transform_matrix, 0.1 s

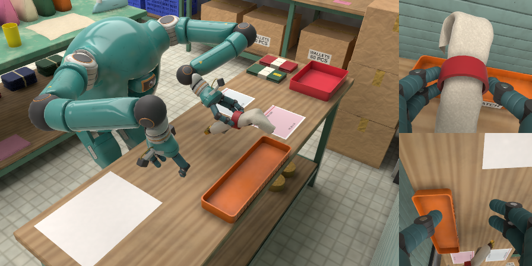R 561 -329 208, -4 32 -95, -100 -1 4, 59, tips 0 -39 146, 12 38 147, -12 38 147. L 550 30 165, 90 1 -43, 7 -99 12, 53, tips 0 34 145, 12 -36 146, -12 -36 146. Base. Camera 1033 -882 867, -46 66 -60, 81 59 3
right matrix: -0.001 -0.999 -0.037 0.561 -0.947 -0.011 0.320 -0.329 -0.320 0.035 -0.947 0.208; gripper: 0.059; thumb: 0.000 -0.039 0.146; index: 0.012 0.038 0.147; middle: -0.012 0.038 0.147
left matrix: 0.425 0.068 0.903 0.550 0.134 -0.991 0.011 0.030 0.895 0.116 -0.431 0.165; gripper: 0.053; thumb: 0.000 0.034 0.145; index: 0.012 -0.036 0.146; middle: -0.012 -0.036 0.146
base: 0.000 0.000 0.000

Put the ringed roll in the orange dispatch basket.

right matrix: 0.002 -1.000 -0.031 0.561 -0.946 -0.011 0.325 -0.329 -0.325 0.029 -0.945 0.190; gripper: 0.060; thumb: 0.000 -0.038 0.146
left matrix: 0.425 0.067 0.903 0.550 0.134 -0.991 0.011 0.030 0.895 0.116 -0.430 0.147; gripper: 0.038; thumb: 0.000 -0.001 0.132; index: 0.012 -0.010 0.139; middle: -0.012 -0.006 0.139
